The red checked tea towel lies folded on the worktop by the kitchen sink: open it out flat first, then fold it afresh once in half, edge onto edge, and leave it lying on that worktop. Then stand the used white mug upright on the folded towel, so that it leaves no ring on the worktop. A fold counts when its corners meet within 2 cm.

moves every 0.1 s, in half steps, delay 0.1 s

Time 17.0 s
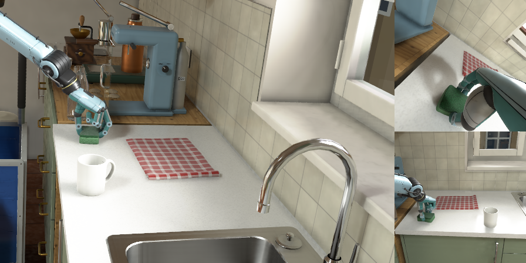C520 R427669694500600500599500511049t518521648i528587649m507587649r489549572l474548565e295574710

R499486491500502500500t500503499r500500503
R502456482500504500500l501499502
R507426458500510500500r499500502
R512408432500514500500
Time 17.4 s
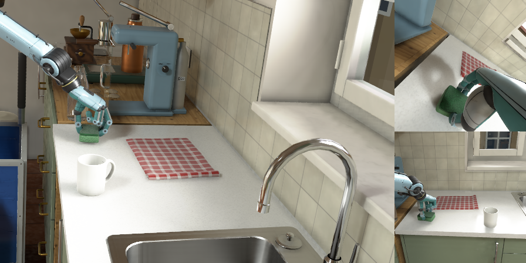C520 R428664692500600500600500509051t518519648i528587649m507587650r488548575l475547568e294573710

R518412404500518500500l500500501
R521428382500522500500r500500501
R524444368500524500500
R525452362500524500500i500498500
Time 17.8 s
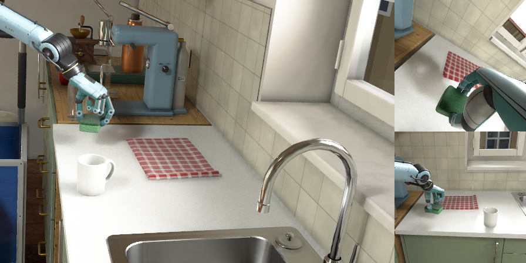C520 R431651675500600500600500498051t518519648i528587649m507587650r488548576l475547569e297573708

R525454360500524500500
R526454358498524499500
R526454358498524499500
R526456358497524501500
